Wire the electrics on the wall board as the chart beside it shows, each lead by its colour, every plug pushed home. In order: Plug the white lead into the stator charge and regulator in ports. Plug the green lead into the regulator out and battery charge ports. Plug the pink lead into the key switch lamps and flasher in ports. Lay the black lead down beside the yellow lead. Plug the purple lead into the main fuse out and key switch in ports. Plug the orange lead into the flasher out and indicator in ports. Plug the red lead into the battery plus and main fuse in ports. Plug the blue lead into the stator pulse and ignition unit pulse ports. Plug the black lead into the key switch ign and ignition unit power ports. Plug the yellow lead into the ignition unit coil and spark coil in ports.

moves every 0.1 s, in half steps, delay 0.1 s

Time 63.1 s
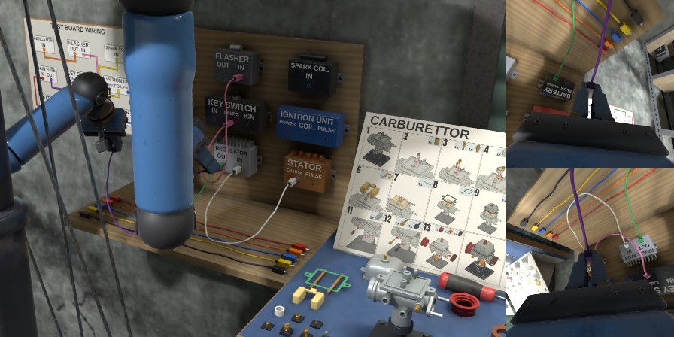C520 R479619577550576540440497580012e465607482 L420623618509577563401503510012e362606528

R459470599503468501500 L549464534499532498500
R471474603501470502500 L551466538500532500500
R484478606501470502500 L551470542500530500500
R496484603501474502500 L551474545499524498500
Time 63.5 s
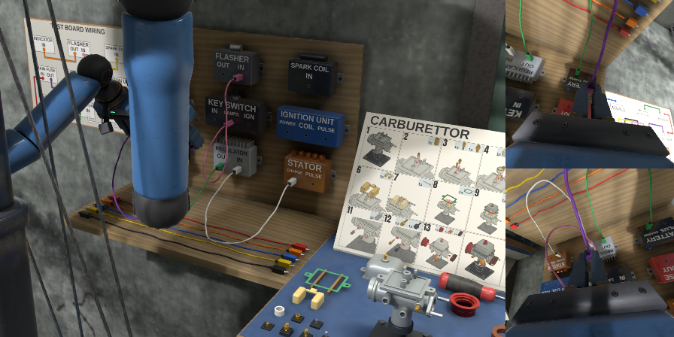C520 R469613599539576552422496563012e461606499 L431615625525577559406504534012e370607537

R506488596501480502500 L548478549499520498500
R514490582501486502500 L542484550499514498500
R522494568 L536490551
R525498553 L528496546502502499500
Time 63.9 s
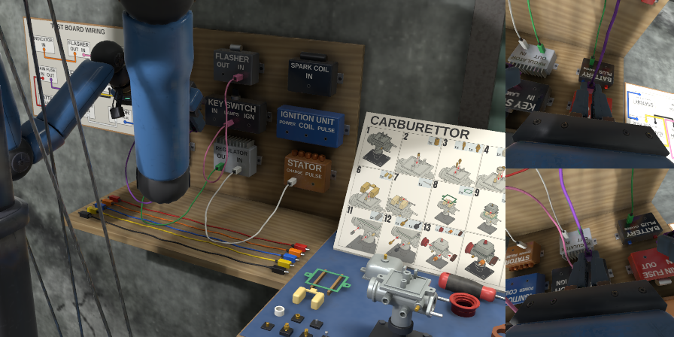C520 R470610620529577557413495550012e461601515 L441610636534577554412505548012e380606549

R524500539 L521498537
R513498520 L512498521
R505498504 L503498505500500500500
R501498497500498500500 L499498498
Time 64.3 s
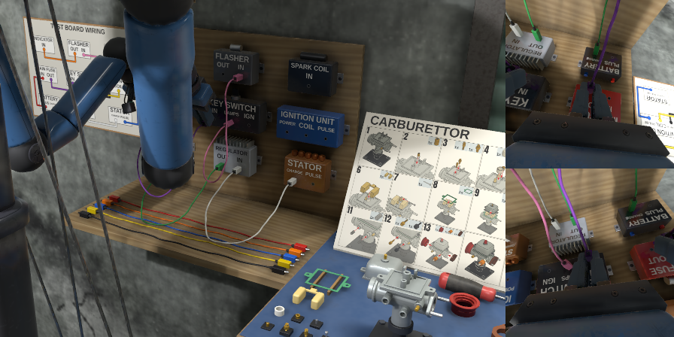C520 R474610629528577558413495549012e462598523 L446610645535576554413505549012e384604556

hold
R500500500
hold
hold
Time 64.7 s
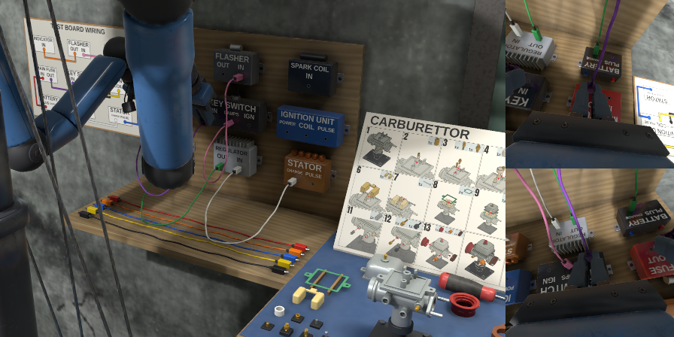C520 R474610629528577558413495549012e462598522 L446610644535576554413505549012e384604556

hold
hold
hold
hold
